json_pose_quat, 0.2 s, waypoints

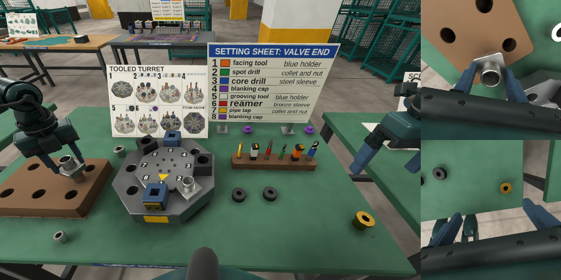R 352 -370 225, 0 0 -100, 0 -100 0, 110. L 471 387 129, -1 0 -100, 62 -78 -1, 50. Base. Head -2 40. Camera 114 -3 507, 76 -2 -64, -3 -100 0
{"right": {"position": [0.352, -0.370, 0.225], "rotation": [0.000, 1.000, 0.000, 0.000], "gripper": 0.110}, "left": {"position": [0.471, 0.387, 0.129], "rotation": [0.003, -0.944, -0.329, 0.003], "gripper": 0.050}, "base": [0.000, 0.000, 0.000], "head": [-0.030, 0.701]}

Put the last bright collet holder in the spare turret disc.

{"left": {"position": [0.471, 0.387, 0.130], "gripper": 0.011}}
